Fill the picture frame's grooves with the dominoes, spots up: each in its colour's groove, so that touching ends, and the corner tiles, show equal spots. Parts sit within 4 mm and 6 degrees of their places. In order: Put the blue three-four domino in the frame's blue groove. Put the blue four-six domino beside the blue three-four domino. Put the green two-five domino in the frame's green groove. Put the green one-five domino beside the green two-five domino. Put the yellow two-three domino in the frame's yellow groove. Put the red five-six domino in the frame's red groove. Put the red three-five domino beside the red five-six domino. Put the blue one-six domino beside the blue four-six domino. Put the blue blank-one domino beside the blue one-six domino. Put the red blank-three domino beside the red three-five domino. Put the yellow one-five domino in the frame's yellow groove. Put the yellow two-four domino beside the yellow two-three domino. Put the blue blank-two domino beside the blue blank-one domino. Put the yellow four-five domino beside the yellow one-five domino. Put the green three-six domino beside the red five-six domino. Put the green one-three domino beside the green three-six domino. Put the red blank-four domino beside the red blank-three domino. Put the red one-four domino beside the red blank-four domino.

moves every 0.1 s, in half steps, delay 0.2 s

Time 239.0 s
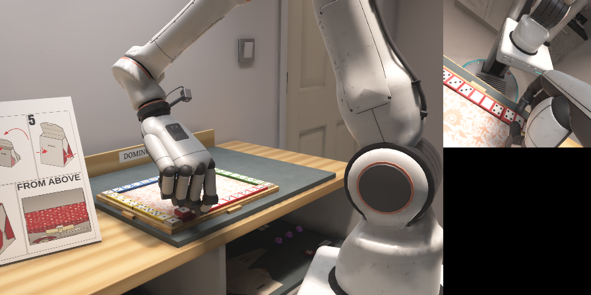C515 R480586450494599509570511429009t524544655i525585657m509564589r486560579l469559572e534469415

R503504499
R505502498
R505504498
R502502501497500497500
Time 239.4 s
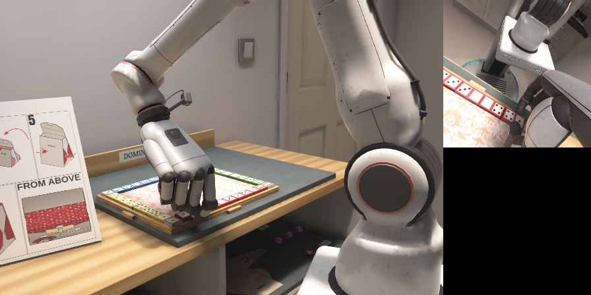C515 R480588449494599510569511429009t524544655i525585657m509564589r486560579l469559572e533469416

R499502502492500493500
R499502502489500490500
R497502501491500490500
hold
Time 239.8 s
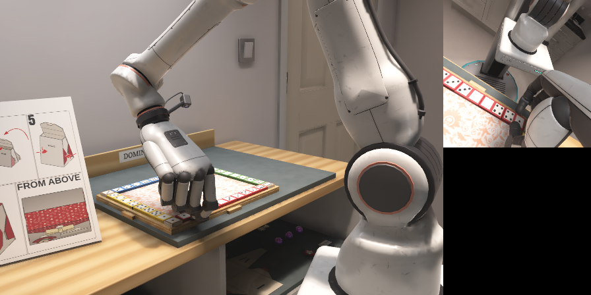C515 R480589449497600507569507428009t524544655i525585657m509564589r486560579l469559572e531470417

hold
R502500501
hold
Rt501506498i501496499
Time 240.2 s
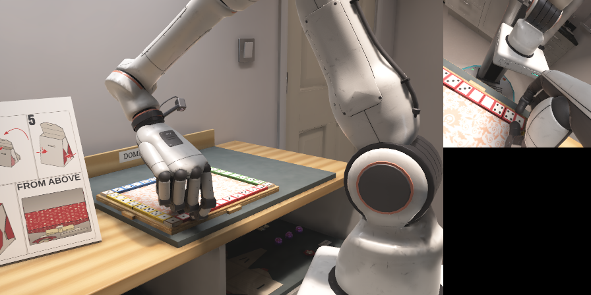C515 R480589449501600503569501428009t524544655i525585657m509564589r486560579l469559572e527472420

Rt500502499i500499499
R502502501t500499500i500501500
R503498499t500498500
R503490499t500497500i500502500
R508474496t500496500i499506500m500499503r500499502l500499502
R514458492498500499500t499491501i498511500m500499508r500499505l501497504
